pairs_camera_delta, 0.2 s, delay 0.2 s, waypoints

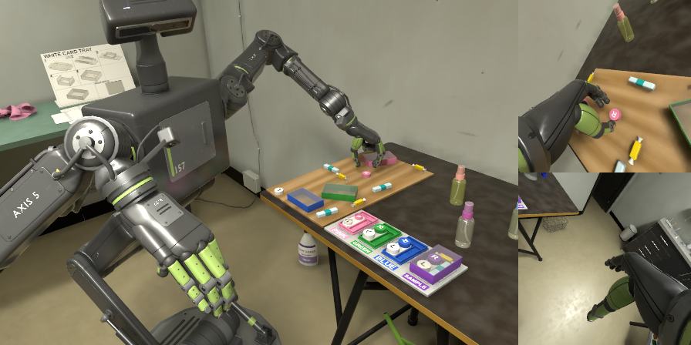R -89 150 553, 8 89 44, 84 17 -51, 96, tips 15 -12 123, 21 106 124, 4 106 125, -13 107 122, -28 104 102. L 340 -31 1283, 8 89 44, -99 3 13, 36, tips 16 -21 124, 24 -72 125, 6 -72 125, -10 -40 66, -22 -39 60. Base. Camera 620, -8 -89 -44

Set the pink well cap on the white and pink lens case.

R: position x=+1 y=+0 z=+0 | L: position x=+1 y=+0 z=-1 grip=-1 thumb thumb_x=+0 thumb_y=+0 thumb_z=+0 index index_x=+0 index_y=-1 index_z=+0 middle middle_x=+0 middle_y=+0 middle_z=+0 ring ring_x=+0 ring_y=+0 ring_z=+0 little little_x=+0 little_y=+0 little_z=-1 | base forward=+0 left=+0 turn_left=+0.0
